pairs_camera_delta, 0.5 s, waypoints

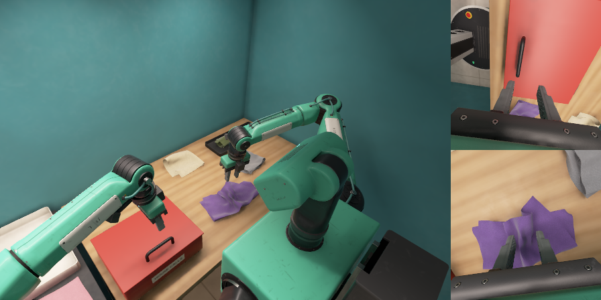R 26 108 1084, -12 72 69, 84 -29 45, 35. L -199 204 756, 7 72 69, -69 -46 55, 38. Base. Camera 841, 3 -79 -61

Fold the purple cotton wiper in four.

R: position x=-1 y=-27 z=+21 rotation rx=-1.3 ry=+0.3 rz=-0.6 | L: position x=+0 y=+0 z=+0 rotation rx=-0.4 ry=+0.0 rz=+0.1 | base forward=+0 left=+0 turn_left=+0.0
